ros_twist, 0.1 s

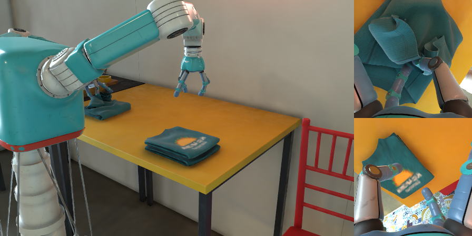R 450 -368 185, 1 0 -100, 11 -99 0, 48, tips 0 -31 123, 96 0 108, 0 30 123, -96 0 109. L 407 180 54, 1 -56 -83, 10 -83 55, 3, tips 0 7 123, 97 0 108, 0 -10 123, -102 0 103. Base. Camera -440 -1147 534, 67 65 -36, 69 -72 -1

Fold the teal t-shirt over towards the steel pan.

right_twist: {linear: {x: 0.000, y: 0.000, z: 0.000}, angular: {x: 0.00, y: 0.00, z: 0.00}}
right_gripper: {position: 0.048}
right_thumb: {thumb_x: 0.000, thumb_y: 0.000, thumb_z: 0.000}
right_index: {index_x: 0.000, index_y: 0.000, index_z: 0.000}
right_middle: {middle_x: 0.000, middle_y: 0.000, middle_z: 0.000}
right_ring: {ring_x: 0.000, ring_y: 0.000, ring_z: 0.000}
left_twist: {linear: {x: 0.000, y: 0.000, z: 0.000}, angular: {x: 0.00, y: 0.00, z: 0.00}}
left_gripper: {position: 0.000}
left_thumb: {thumb_x: 0.000, thumb_y: 0.000, thumb_z: 0.000}
left_index: {index_x: 0.000, index_y: 0.000, index_z: 0.000}
left_middle: {middle_x: 0.000, middle_y: 0.000, middle_z: 0.000}
left_ring: {ring_x: 0.000, ring_y: 0.000, ring_z: 0.000}
cmd_vel: {linear: {x: 0.000, y: 0.000}, angular: {z: 0.00}}
